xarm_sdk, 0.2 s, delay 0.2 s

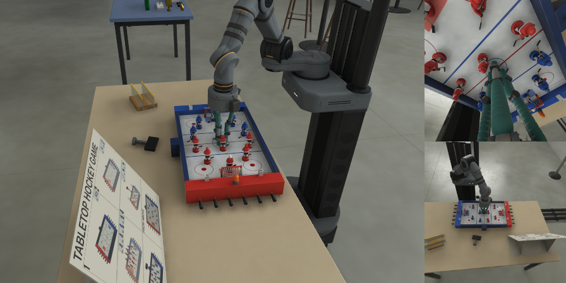R 481 239 51, 1 -1 -100, 100 -3 1, 20. Base. Camera 703 1269 739, -15 -82 -55, -98 17 1
arm.set_servo_cartesian([481.3, 238.8, 51.4, 179.4, 0.5, 88.4])
arm.set_gripper_position(136)
base.move(0.0, 0.0, 0.0)

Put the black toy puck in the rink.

arm.set_servo_cartesian([481.8, 239.5, 51.4, 179.4, 0.6, 88.5])
arm.set_gripper_position(238)
base.move(0.0, 0.1, 0.0)
